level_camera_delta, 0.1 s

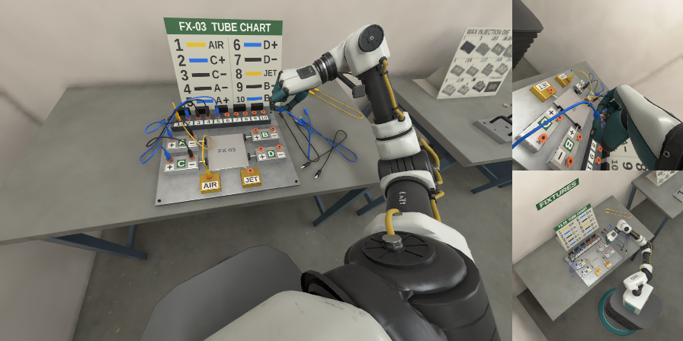R 83 318 421, -40 91 5, -86 -36 -36, 2, tips 17 34 107, 19 58 109, 6 45 63, -10 43 56, -22 42 50. Base. Head -27 48. Camera 487, 6 84 55, 100 -7 0

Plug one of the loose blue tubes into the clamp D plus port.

R487510486474517495498t502508496i501493495m500501499r500500500l500500500
